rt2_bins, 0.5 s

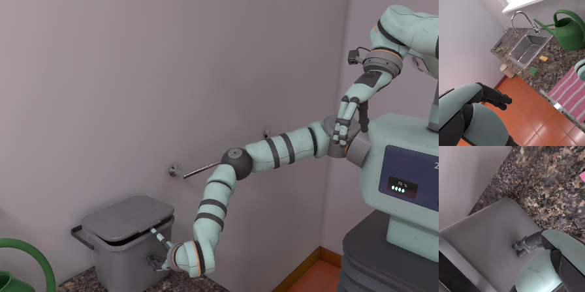R 514 -482 1067, 7 -98 18, 1 -18 -98, 81, tips 13 -7 103, 18 90 104, 4 85 103. L 337 -58 1438, 0 0 -100, -100 0 0, 81, tips 13 10 103, 18 -89 104, 3 -89 105. Camera 937 211 1635, -65 -67 -34, -72 70 0

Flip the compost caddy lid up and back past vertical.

0 128 128 128 128 128 128 97 128 143 129 128 110 133 128 122 129 128 129 128 128 128 128 0 128 128 128 128 128 128 128 128 128
